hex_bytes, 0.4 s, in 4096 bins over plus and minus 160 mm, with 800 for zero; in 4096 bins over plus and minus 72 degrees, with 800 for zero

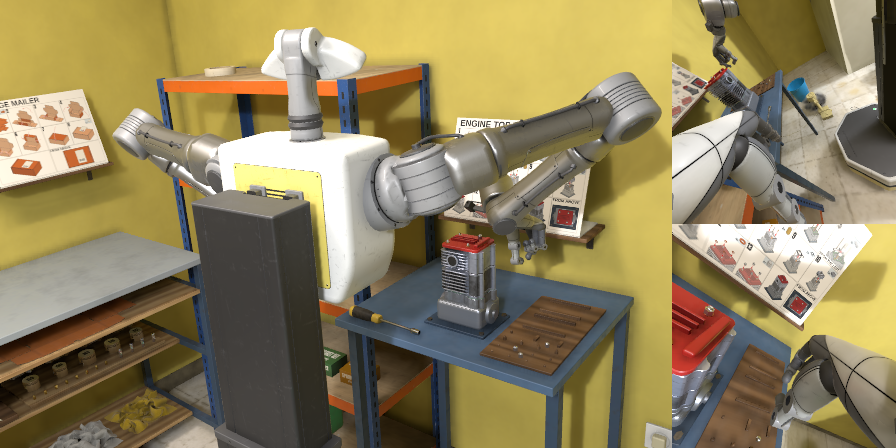R 414 606 1451, 6 100 0, 77 -5 63, 8, tips 17 33 122, 18 68 124, 7 47 80, -11 44 71. L -192 701 1605, 0 100 0, -93 0 36, 74, tips 9 10 133, 16 -112 134, 6 -47 81, -11 -43 72. Base. Camera 817, -2 31 95, 100 8 0

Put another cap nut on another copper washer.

6767C0B667FC84063BED48008008008008008008008008008008008008027FB802800800800498800800800800800800800800800800800800800800800
